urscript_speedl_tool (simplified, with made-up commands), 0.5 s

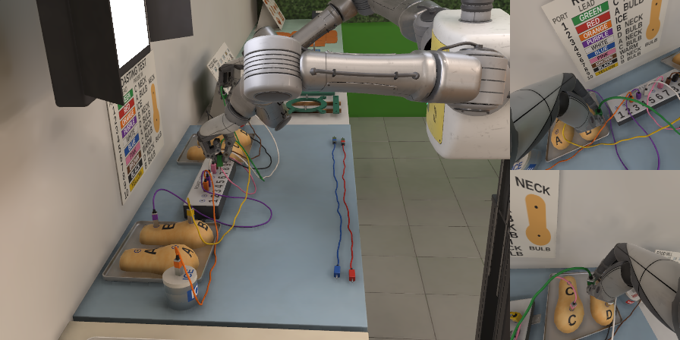R -124 588 1921, -24 96 -16, -77 -9 63, 1, tips 17 39 134, 18 63 135, 7 49 67, -11 46 60. L -120 599 1420, 4 97 24, 99 -1 -12, 1, tips 16 -37 134, 17 -61 136, 7 -49 68, -12 -47 60. Base. Camera 801, -2 41 91, 100 5 0

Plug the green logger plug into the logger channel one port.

right: speedl(in_tool([0.095, 0.122, 0.094, 0.04, 0.55, 0.28]), a=5)
right: rq_move(255)
right: set_thumb([0.000, 0.002, 0.000])
right: set_index([0.000, 0.000, 0.000])
right: set_middle([0.000, 0.000, 0.000])
right: set_ring([0.000, 0.000, 0.000])
left: speedl(in_tool([0.080, -0.137, 0.069, 0.00, 0.60, 0.00]), a=5)
left: rq_move(255)
left: set_thumb([-0.004, 0.000, -0.002])
left: set_index([0.000, 0.000, 0.000])
left: set_middle([0.000, 0.000, 0.000])
left: set_ring([0.000, 0.000, 0.000])
set_base([0.000, 0.000, 0.000])
